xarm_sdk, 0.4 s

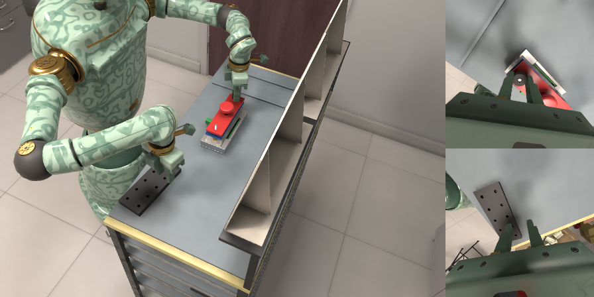R 484 -309 128, 0 0 -100, 97 -26 0, 30. L 527 88 118, -1 1 -100, 52 -86 -1, 25. Base. Camera 845 -808 984, -23 59 -77, 91 41 4
right.set_servo_cartesian([484.0, -308.6, 128.4, -180.0, -0.2, 74.8])
right.set_gripper_position(234)
left.set_servo_cartesian([527.3, 88.3, 118.1, -179.6, 0.2, 31.0])
left.set_gripper_position(194)
base.move(0.0, 0.0, 0.0)

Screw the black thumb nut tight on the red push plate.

right.set_servo_cartesian([484.3, -308.6, 128.3, -180.0, -0.2, 74.8])
left.set_servo_cartesian([526.8, 87.5, 116.5, -180.3, 0.3, -21.9])
left.set_gripper_position(149)
